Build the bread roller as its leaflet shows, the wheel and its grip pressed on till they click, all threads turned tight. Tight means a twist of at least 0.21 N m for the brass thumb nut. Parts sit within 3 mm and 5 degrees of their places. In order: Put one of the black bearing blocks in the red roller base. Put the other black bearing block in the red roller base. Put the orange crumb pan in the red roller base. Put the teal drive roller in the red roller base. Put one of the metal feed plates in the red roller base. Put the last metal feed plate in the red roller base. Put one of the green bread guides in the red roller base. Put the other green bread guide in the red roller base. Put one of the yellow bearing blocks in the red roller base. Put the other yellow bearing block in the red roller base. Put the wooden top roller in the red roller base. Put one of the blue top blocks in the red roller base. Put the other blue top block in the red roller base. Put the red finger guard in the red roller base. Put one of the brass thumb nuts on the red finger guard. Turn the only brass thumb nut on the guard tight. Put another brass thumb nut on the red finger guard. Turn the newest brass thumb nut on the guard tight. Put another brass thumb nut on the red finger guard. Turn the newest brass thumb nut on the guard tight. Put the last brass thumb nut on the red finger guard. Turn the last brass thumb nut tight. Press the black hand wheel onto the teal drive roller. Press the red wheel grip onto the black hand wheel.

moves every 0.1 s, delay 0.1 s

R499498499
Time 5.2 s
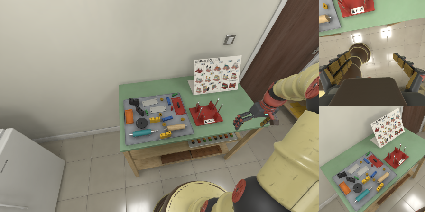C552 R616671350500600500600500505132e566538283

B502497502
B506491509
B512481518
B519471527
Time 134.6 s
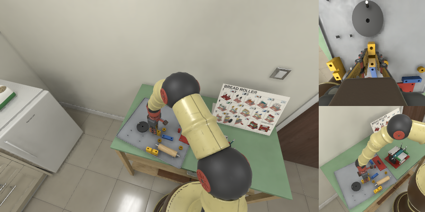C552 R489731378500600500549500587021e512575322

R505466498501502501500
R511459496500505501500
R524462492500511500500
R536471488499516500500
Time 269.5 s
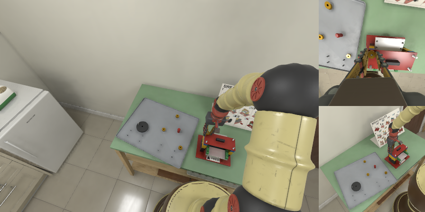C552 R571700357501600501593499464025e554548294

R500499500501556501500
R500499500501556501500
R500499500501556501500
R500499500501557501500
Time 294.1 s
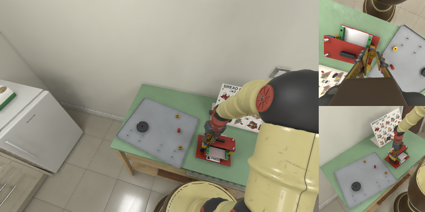C552 R567700344501600500400501504024e551545286

hold
hold
hold
R500499498500496500500
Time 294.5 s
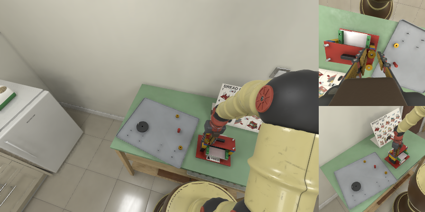C552 R567700344501600501400501505036e551545286

R501499498500477500500
R501499498500456500500
R501498498499444500500
R500498499499441500500
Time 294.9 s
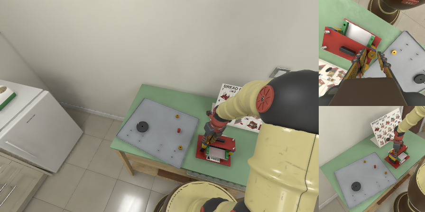C552 R567700344501600501410501457035e551545286

R500498499499441500500
R500499499500441500500
R501499499500441500500
R501498499499441500500
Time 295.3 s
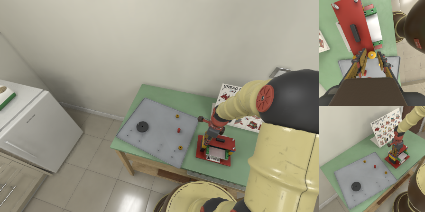C552 R567700344501600501470501405035e551545286

R501498499499441500500
R500498499499440500500
R500499499499440500500
R500499499500441500500
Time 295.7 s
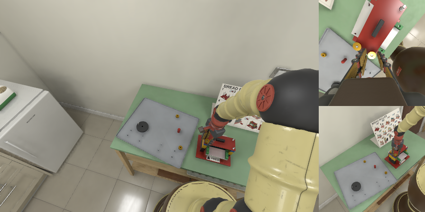C552 R567700344501600500550500413035e551544286

R500499499500441500500
R500499499499441500500
R500498499499441500500
R500499499499441500500
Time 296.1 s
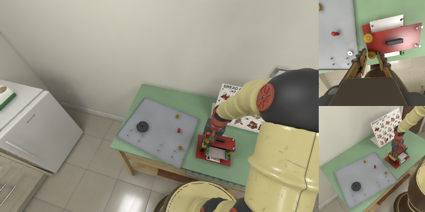C552 R567700344501600500597499477035e551544287

R501499499500441500500
R500499499500441500500
R500498499500441500500
R500498499499440500500
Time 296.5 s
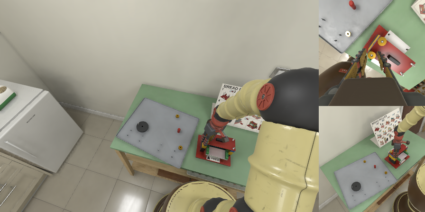C552 R567700344501600501583499556035e551544286

R500499499499441499500
R500499499500441500500
R500499498500441500500
R501498498500441500500
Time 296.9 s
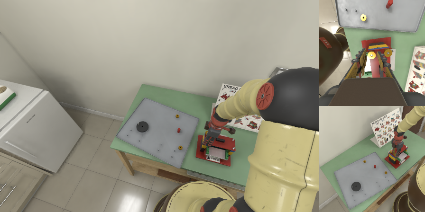C552 R567700344501600501516499599035e552544286

R500498499499441500500
R500498499499441500500
R500499500500440500500
R500499499500444500500
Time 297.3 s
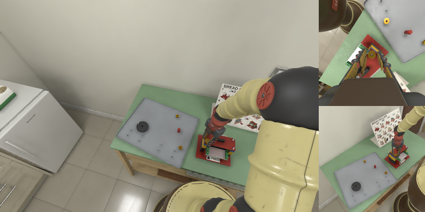C552 R567700344501600500438500578036e551544287

R500499499500464500500
R500499498500485500500
hold
hold
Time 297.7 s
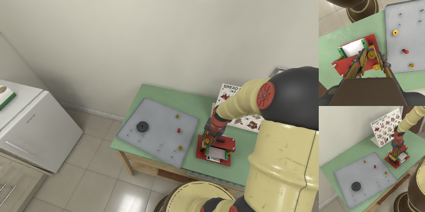C552 R567700344501600501416500554036e551544287

hold
R500498499500500500464
hold
hold
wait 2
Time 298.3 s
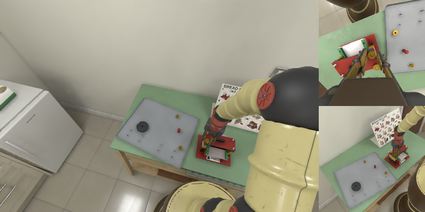C552 R567700344501600501416501554027e551544287

R501499499
hold
hold
hold
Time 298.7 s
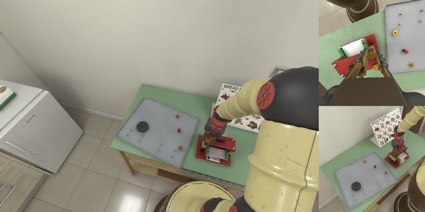C552 R567700344501600501416500554025e552544287

hold
R501499499500513500500
R501499499500534500500
R501499499501552500500
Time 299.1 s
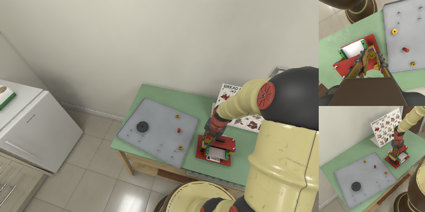C552 R567700344501600500429500570025e552544287

R501499499501558500500
R501499499501559500500
R501499499501559500500
R501499499501560500500
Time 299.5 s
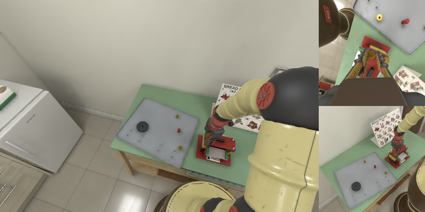C552 R567700344501600500502500600025e552544287

R501499498501560500500
R500499498501560500500
R500499498501559500500
R500499499501559500500
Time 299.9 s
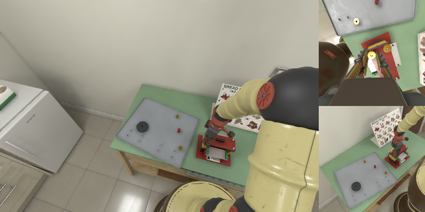C552 R567700344501600500575499566025e551544287

R500499499501559500500
R500499499501559499500
R500499499501559499500
R500499499501560499500
